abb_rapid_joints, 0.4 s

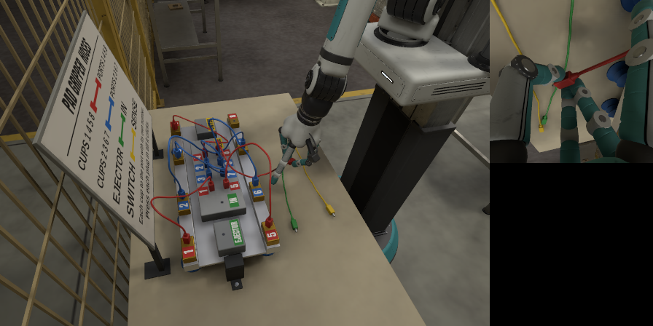R joints -33 32 131 -42 17 132, 422 175 83, 17 -12 -98, 50 -84 19, 9, tips 0 -26 144, 96 -31 143, 6 -2 148, -5 0 149, -89 -29 145. Torso joints 806. Base. Camera 675 710 668, -16 -67 -73, -97 22 1
MoveAbsJ [-32.7,31.6,131.0,-42.5,16.7,132.3], vmax, fine, tool0;
g_MoveTo 8.9;
Set_thumb [0.0,-25.9,144.1];
Set_index [95.7,-31.2,142.5];
Set_middle [6.0,-1.6,148.4];
Set_ring [-5.3,0.0,148.8];
Set_little [-88.7,-28.8,145.0];
Set_torso [806.2];
Set_base [0.0,0.0,0.0];

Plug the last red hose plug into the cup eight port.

MoveAbsJ [-35.0,31.5,131.4,-35.6,19.7,144.1], vmax, fine, tool0;
g_MoveTo 8.7;
Set_thumb [0.0,-21.8,142.7];
Set_index [95.5,-31.0,142.7];
Set_middle [-4.6,-5.9,143.5];
Set_ring [4.8,-6.4,143.2];
Set_little [-88.8,-28.8,144.9];
Set_base [0.0,0.2,0.0];
